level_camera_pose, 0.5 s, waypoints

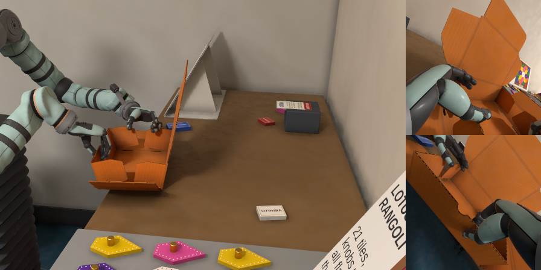R -255 502 1060, 20 98 3, 97 -21 16, 0, tips 14 33 104, 18 43 106, 6 42 104. L -165 470 1193, -4 17 -98, -100 4 4, 53, tips 13 -7 105, 18 -72 106, 4 -72 105. Base. Camera 556, 1 38 92, 100 -2 0
R436625515520598503597479516000t500500500i500500500m500500500 L459617548496517402400504504053t500500500i500500500m500500500 B500500500

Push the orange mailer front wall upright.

Rt504536476i496472483m498491494 L455620548498517401401512504053t499501500m500501500
